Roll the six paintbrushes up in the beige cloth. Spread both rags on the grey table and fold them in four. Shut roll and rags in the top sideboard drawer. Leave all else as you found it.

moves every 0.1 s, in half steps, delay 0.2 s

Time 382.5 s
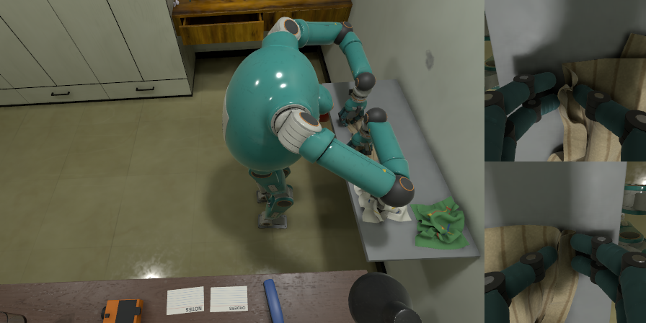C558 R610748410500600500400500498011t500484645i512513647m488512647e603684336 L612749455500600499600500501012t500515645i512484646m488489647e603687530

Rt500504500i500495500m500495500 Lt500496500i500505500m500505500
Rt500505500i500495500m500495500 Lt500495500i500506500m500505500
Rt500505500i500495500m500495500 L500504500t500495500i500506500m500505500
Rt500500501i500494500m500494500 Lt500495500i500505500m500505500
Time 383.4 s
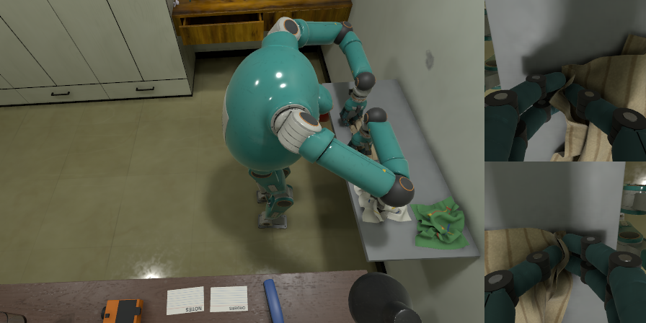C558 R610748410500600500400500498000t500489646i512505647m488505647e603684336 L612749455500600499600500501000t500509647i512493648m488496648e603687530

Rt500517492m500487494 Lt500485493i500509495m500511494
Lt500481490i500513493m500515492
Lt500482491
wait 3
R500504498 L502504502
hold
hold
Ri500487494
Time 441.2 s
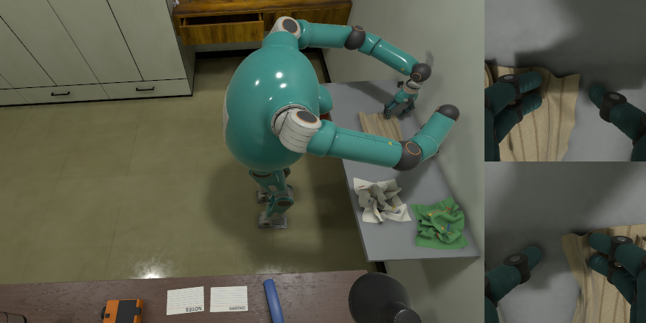C558 R671747410500600500400500498044t500469645i512530646m488530647e614679362 L667748464500600499600500501044t500531645i512470646m488470646e610681513

hold
hold
hold
R500502500 L500502500
R500506500 L500504500
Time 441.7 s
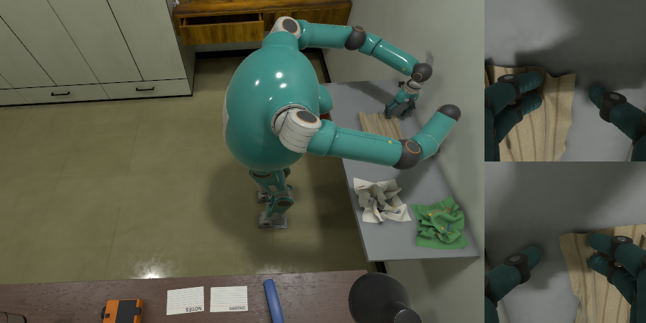C558 R672747410500600500400500498044t500469645i512530646m488530647e614678363 L668748464500600500600500501044t500531645i512470646m488470646e611681513

R500508500 L500508500
R500508500 L500508500
R500508500 L500508500
R500510500 L500510500
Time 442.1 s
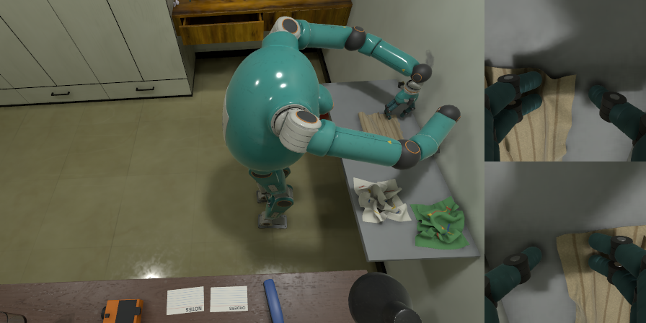C558 R672748410500600500400500498044t500469645i512530646m488530647e614679364 L668749464500600500600500501044t500531645i512470646m488470646e611682512

hold
L502510500i500499501
Ri500501501
Lm500500501
Li500499502
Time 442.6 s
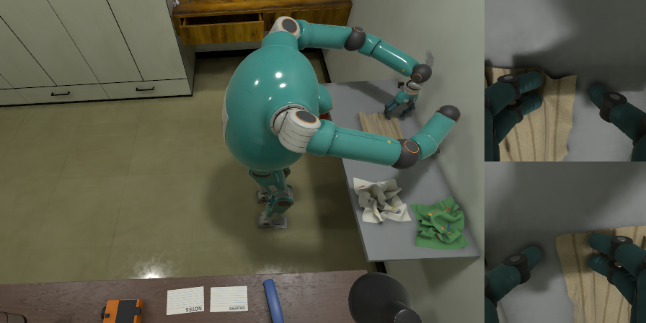C558 R672748410500600500400500498043t500469645i512529646m488530646e614679364 L667749464500600500600500501043t500531645i512470646m488470646e611682512

Rm500501501
Lm500499501
R500508500t500504500i500496500m500496500 Lt500495500i500504500m500505500
R500506500 L500508500i500505500
Rt500504500i500496500m500496500 L502506500m500505500
Rt500504500i500496500m500496500 Lt500495500i500504500m500505500
Rt500504500i500496500m500496500 Li500504500m500505500
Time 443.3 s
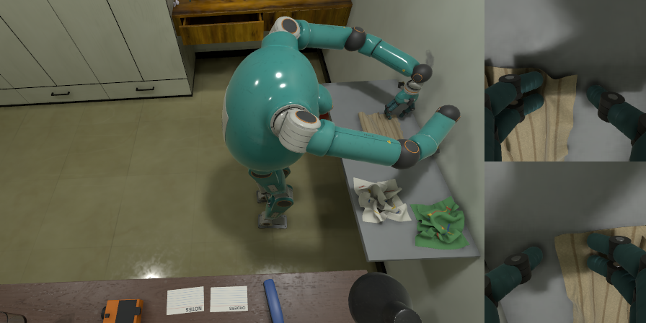C558 R672748410500600500400500498040t500470645i512527646m488528646e614679364 L667749464499600500600501501039t500528645i512472646m488473647e611682512

Rt500504500i500496500m500496500 Lt500495500m500505500
Rt500504500i500496500m500496500 Lt500495500i500504501m500505500
R500506498t500504500i500496500m500496500 Lt500495500i500504501m500505500
Rt500504500m500496500 Lt500495500m500505500
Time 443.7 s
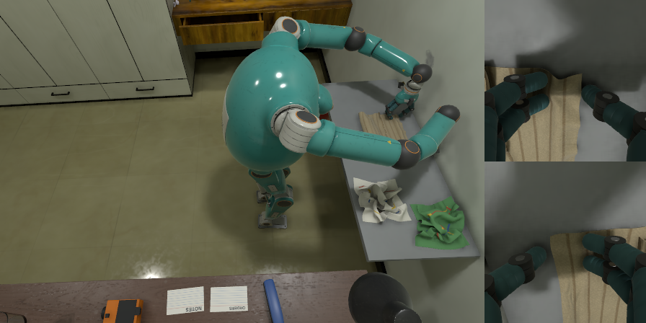C558 R672748410500600500400500498032t500474645i512523646m488524646e614679364 L668749464500600500600500501029t500524645i512476646m488478646e611682512

Rt500504500i500496500m500496500 Lt500495500i500504500m500505500
Rt500505500m500496500 Lt500495500i500504500m500505500
Ri500497500 L500508500t500495500i500504500m500505500
Rt500505500i500497501m500496501 Lt500495500i500504500m500505500
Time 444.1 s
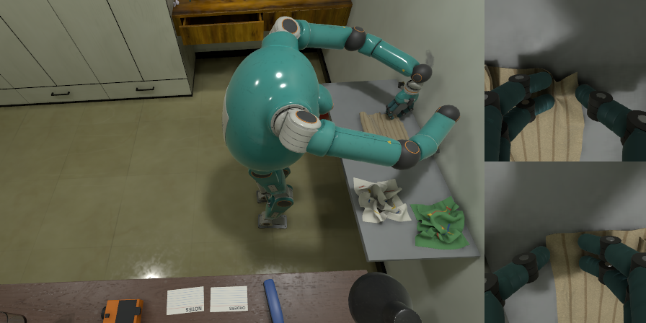C558 R672748410500600500400500498025t500477645i512519646m488520646e614679364 L668749464500600500600500501019t500517645i512480646m488483647e611682512

R500508498t500505500i500497501 L500510500t500495500i500504501m500505500
R500510498t500505500i500496500m500496500 Lt500495500m500505500
Rt500505500i500495500m500495500 Lt500495500i500504501m500505500
Rt500505500i500495500m500495500 Lt500495500i500504500m500505500
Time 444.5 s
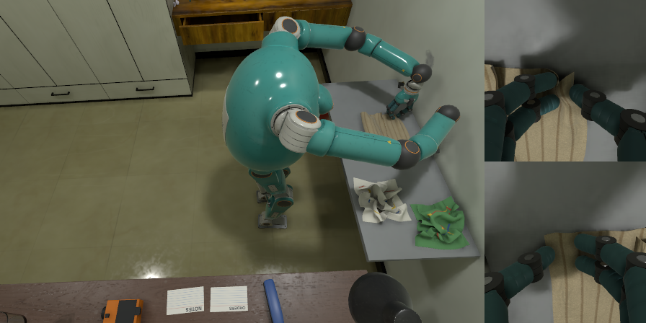C558 R672748410500600500400500498016t500483645i512516646m488516647e614679364 L668749464500600500600500501009t500512645i512485646m488488647e611682512

Rt500505500i500496500 Lt500495500i500504500m500505500
Rt500505500i500496500m500495500 Lt500495500i500504500m500505500
Rt500505500i500496500m500495500 L500510502t500495500i500504501m500505500
Rt500505500i500496500m500495500 Li500504500m500501499
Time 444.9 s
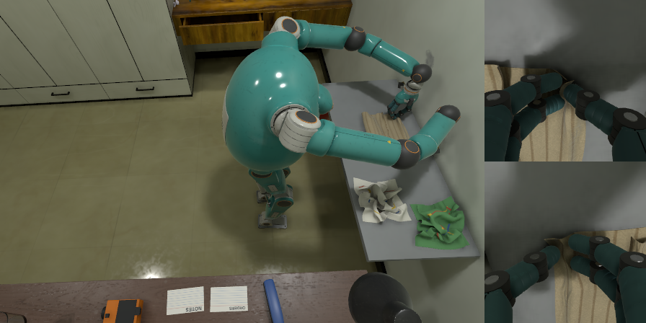C558 R672748410501600500400501498007t500487646i512511646m488512646e614679364 L668749464500600500600500501000t500507646i512489646m488493647e611682512

R496510498t500506500i500496500m500495500 L498510502t500498499i500505500m500501499
Rt500506499i500496500m500495500 L498510502i500506500
R498508498t500506499i500495500m500495500 L498508502
R498508498t500506500i500495500m500494500 Lt500495498i500502499m500504499
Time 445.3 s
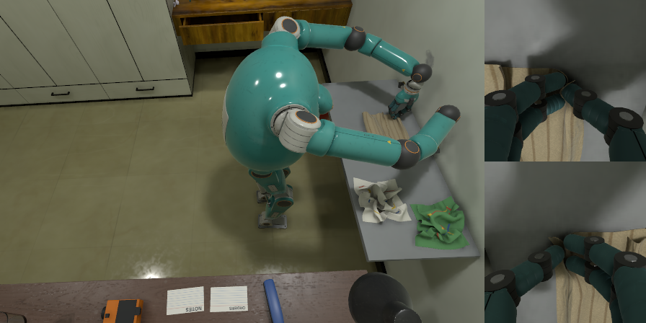C558 R672748410501600500400501498000t500491646i512507646m488507647e614679364 L668749464501600499600499501000t500506647i512492647m488493647e611682512

Rt500503499i500499499m500499499 Lt500488495i500506497m500508497
Rt500509496i500493497m500493497 Lt500482491i500511494m500513494
Rt500516492i500487494m500488494 Lt500481490i500513494m500514493
Rt500520490i500484493m500484493 Li500513494
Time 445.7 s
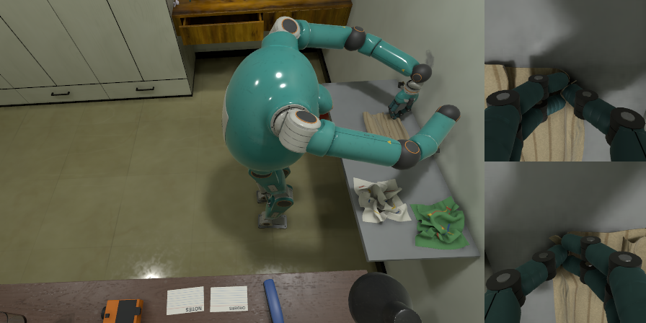C558 R672747410501600500400501498000t500493647i512505647m488504648e614679364 L668749464500600500600500501000t500506646i512494647m488494647e611682512

Rt500518490 L500508502
Rm500488494 L500510502
R500508498t500514492
R500510500
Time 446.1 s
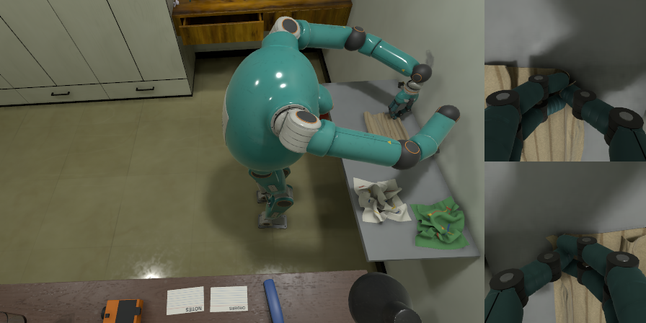C558 R672748410500600500400500498000t500499644i512501646m488500646e614679364 L668749464500600499600500501000t500504646i512495646m488494647e611682512

hold
R500510498
L500512500
hold
hold
hold
L500510502
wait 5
R500508498
L500508502
hold
L500510502
hold
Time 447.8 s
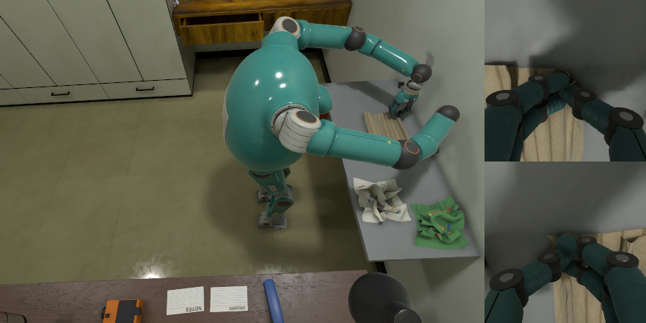C558 R672748410500600500400500498000t500499644i512500645m488500646e614679364 L668749464500600499600500501000t500504646i512495646m488494647e611682512

R500510498
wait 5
R500500500
R500498500
R500492498
R500488498
R500486500500502500500
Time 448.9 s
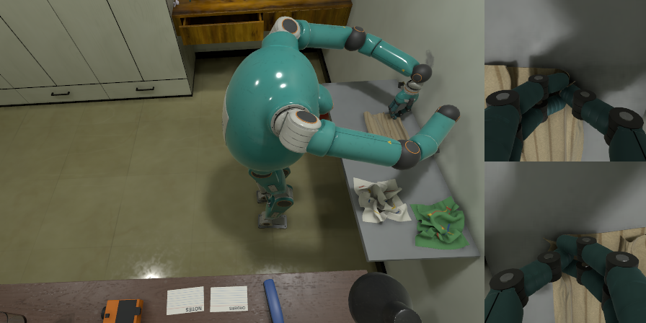C558 R672748410500600500400500498000t500499644i512500646m488500646e614679364 L668749464500600500600500501000t500504646i512495646m488494647e611682512

R498488502
R500494502500500502500
R500500500
hold
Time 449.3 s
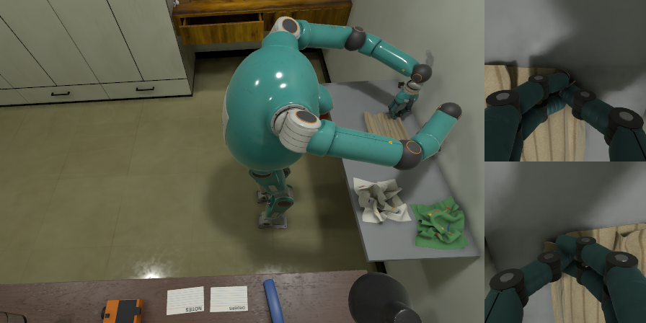C558 R671744410500600500400500499000t500499644i512500645m488500646e614677362 L668749464500600500600500501000t500504646i512495646m488494647e611682512

hold
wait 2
R502504500
hold
hold
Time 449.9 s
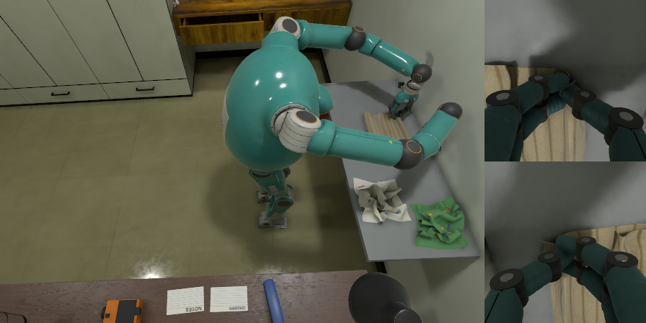C558 R671744410500600500400500499000t500499644i512500645m488500646e614677363 L668749464500600499600500501000t500504646i512495646m488494647e611682512

hold
R500498502 L498502502
R498492502 L496494502502498500500
R496486502500500498500 L496484500
R494484502 L496478500
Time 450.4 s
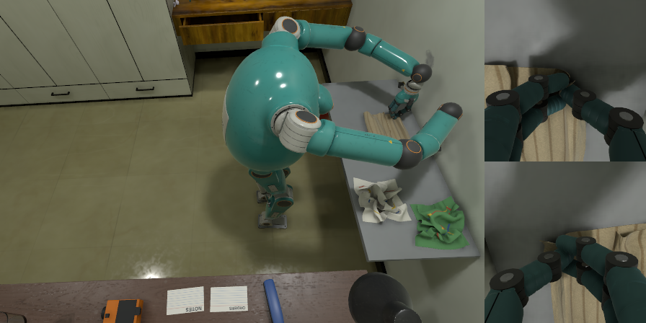C558 R671745410499600500400499499000t500499644i512500645m488500646e615677363 L668749464500600500600500501000t500504646i512495646m488494647e611682512

R492486500 L494478500500500502500
R492486500 L492478500
R490484502 L492478502
R490482502t500495501i500504501m500504501 L490476502
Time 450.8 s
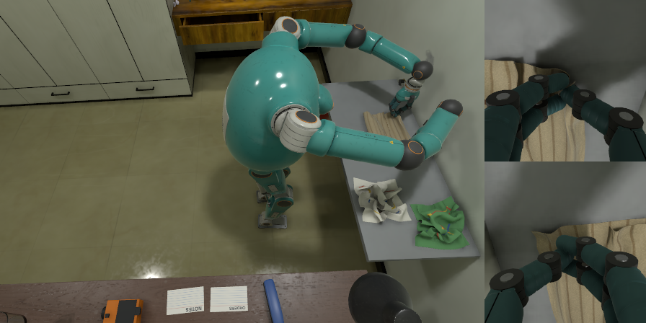C558 R670741410501600500400501499000t500499644i512500645m488500646e614675361 L667745464500600500600500502000t500504646i512495646m488494647e611679514

R488482500 L490476500
R488482500t500496501 L488478500
R488484500t500504498i500497498m500497498 L486480502
R486484500i500498499m500498499 L486480502
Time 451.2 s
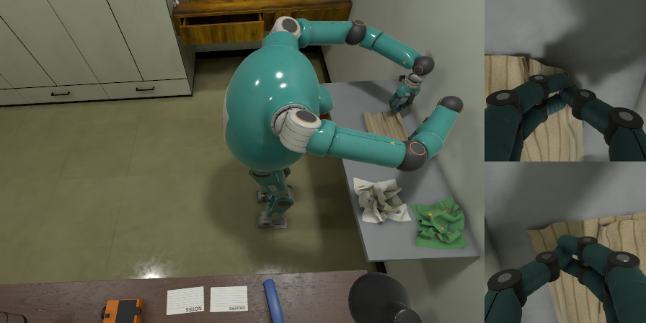C558 R668737411500600500400500499000t500497644i512502646m488502646e614673359 L665739464500600500600500502000t500504645i512495646m488494647e611677516

R486484502t500499500i500501500m500501500 L488480500
R488486502t500498501i500502501m500502501 L488482500
R488488500i500502501 L488484502
R490490500t500498500 L488486500
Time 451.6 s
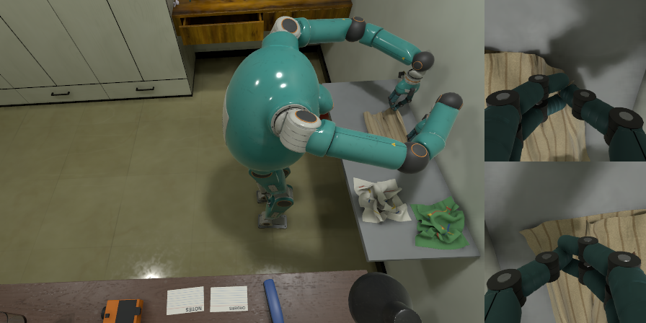C558 R665733411501600500400501499000t500498644i512502645m488502646e614672356 L662735464500600500600500502000t500504645i512495646m488494647e610675519

R494494500m500502500
R498498500i500502500 L498498500
hold
hold
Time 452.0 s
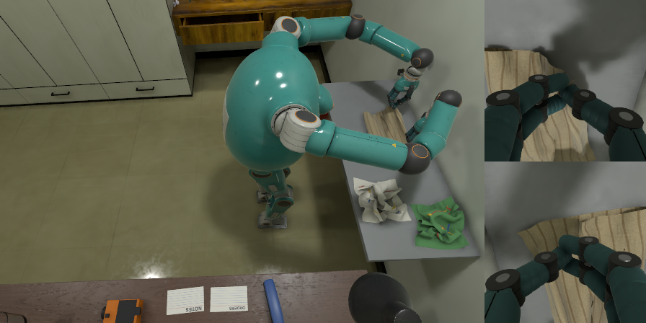C558 R663730411500600500400500499000t500497644i512502646m488502646e614670355 L660732464500600500600500502000t500504645i512495646m488494647e610673520

hold
Rt500498500
Ri500503501m500502501
R500500500t500497500
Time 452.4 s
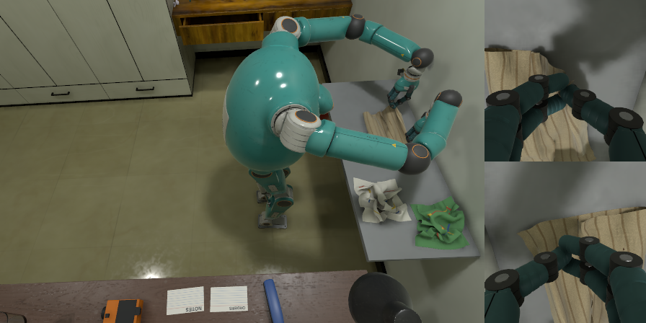C558 R663730411500600500400500499000t500497643i512502645m488503645e614670355 L660731464500600500600500502000t500504645i512495646m488494647e610673520

Rm500503501
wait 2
R506506502t500497501i500504501
R510510504502498502500t500491502i500510502m500509502
R514512506t500480503i500520503m500519503
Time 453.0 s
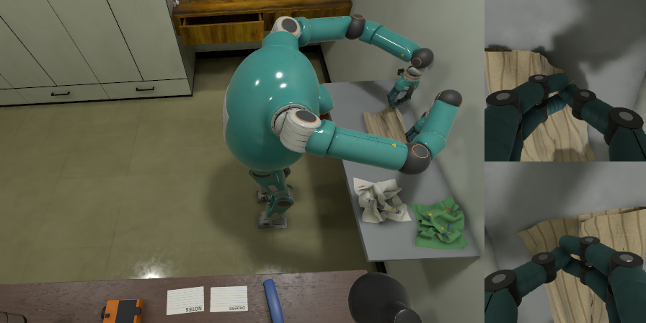C558 R663730411500600500400500499000t500496642i512503645m488503645e614670355 L660732464500600500600500502000t500504645i512495646m488494647e610673520

R516512506500500502500t500476501i500523501m500524501
R516514506500500502500t500482501i500518500
R516514506t500491500i500510499m500510499
R516516506500500502500i500503499
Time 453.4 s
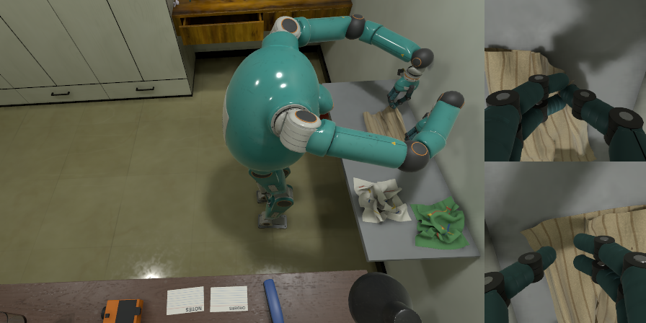C558 R666733412499600500400499498023t500479645i512520648m488519648e614672358 L660732464500600500600500502000t500504645i512495646m488494647e610673520

R516516506t500500501
R516518506500500502500t500501500i500499500m500499500
R514518506
R510520504
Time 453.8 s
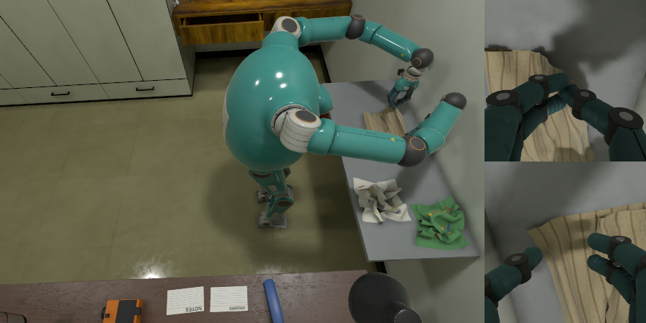C558 R669736413497600500400497498041t500470645i512529646m488529647e615673363 L660732464500600500600500502000t500504645i512495646m488494647e610673520

R508520504
R506522504t500501500i500499500m500499500
R506522504
R506522502
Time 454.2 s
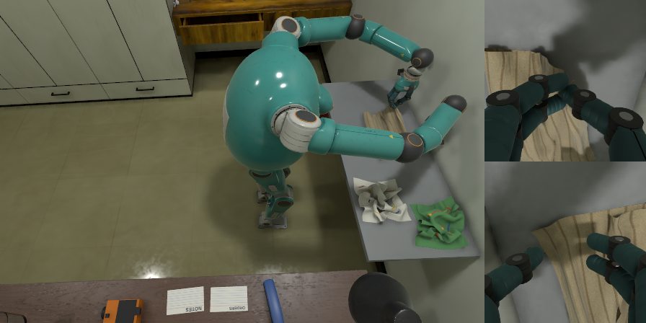C558 R672740414496600500400496498040t500471645i512528647m488528647e616675368 L660732464500600500600500502000t500504645i512495646m488494647e610673520

R504520502
R500518502
R500516500
hold
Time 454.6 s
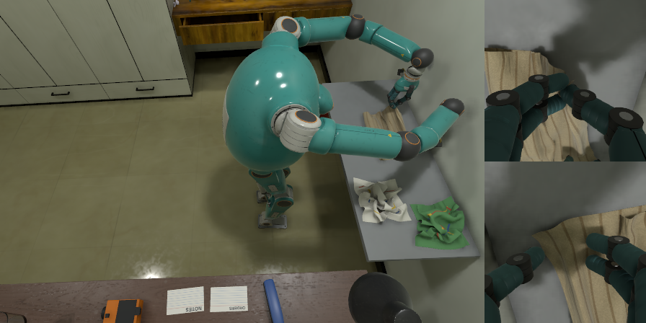C558 R673745415496600500400496498038t500472645i512527647m488527647e615677370 L660732464500600500600500502000t500504645i512495646m488494647e610673520

hold
R500500500
hold
R500502500
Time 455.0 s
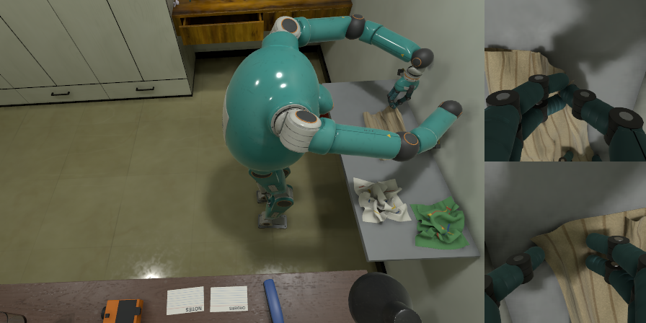C558 R673747415497600500400497498038t500472645i512527647m488527647e615678371 L660732464500600500600500502000t500504645i512495646m488494647e610673520

R500504500
R500506500
R500508500
R498508500
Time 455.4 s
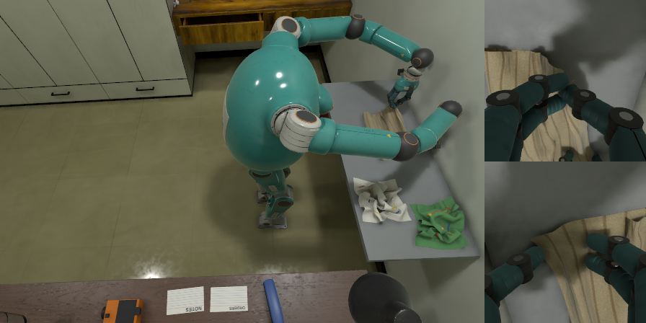C558 R673747415497600500400497498038t500472645i512527647m488527647e615678371 L660732464500600500600500502000t500504645i512495646m488494647e610673520

R498510500
hold
R498510500
Rt500499501
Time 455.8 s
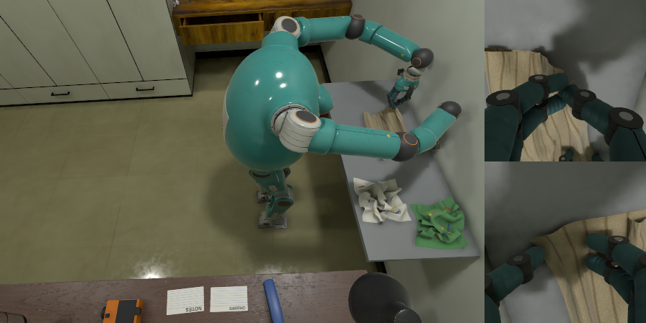C558 R673748415497600500400497498037t500472645i512527647m488527647e615679371 L660732464500600500600500502000t500504645i512495646m488494647e610673520

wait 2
Rt500503501i500495500m500494500
R498508500t500504501
Ri500495500m500494500
R496508500t500505500i500495500m500494500
Rt500505500i500495500m500494500
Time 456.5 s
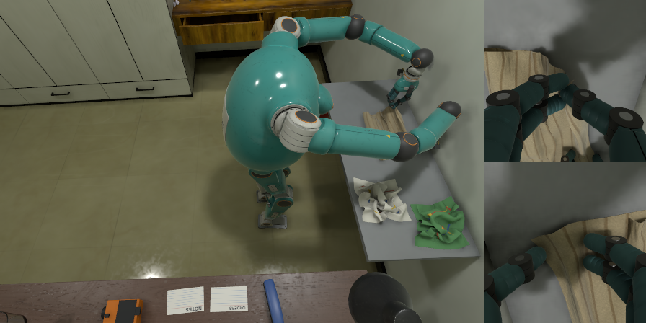C558 R673748415498600500400498498033t500473645i512524647m488523647e615679371 L660732464499600500600501502000t500504645i512495646m488494647e610674520

R496508500t500506500i500495500m500494500
Ri500495500m500494500
Rt500506500i500495500m500494500
Rt500506500i500495500m500494500
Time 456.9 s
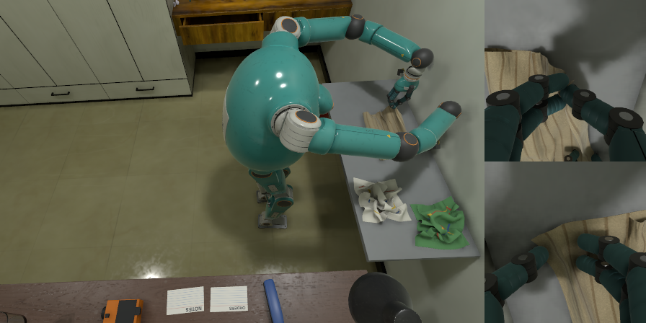C558 R673748415498600500400498498024t500476646i512519647m488517647e615678371 L660732464500600500600500502000t500504645i512495646m488494647e610674520

Rt500506500i500495500m500494500
Rt500506500i500495500m500494500
R496508500t500507499i500495500m500494499
Rt500507499i500495500m500493499
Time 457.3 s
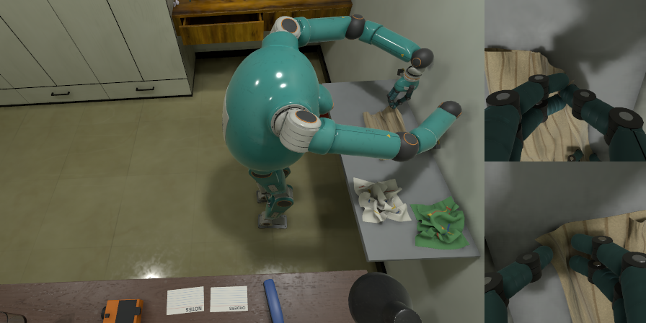C558 R673748415498600501400498498014t500480646i512513647m488510647e615678371 L660732464500600500600500502000t500504645i512495646m488494647e610674520

Rt500506500i500495500m500494500
Rt500505500i500494500m500495500
Rt500505500i500494500
Rt500506499i500494499
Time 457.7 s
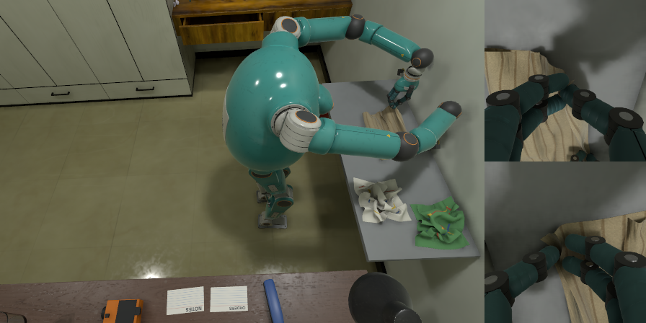C558 R673748415497600500400497498002t500486646i512507647m488504647e615679371 L660732464500600500600500502000t500504645i512495646m488494647e610674520

R496510500t500506499
Rt500507499
Rt500505498i500496498m500495498
Rt500513494i500489495m500489495
R496508498t500521489i500483492m500483491
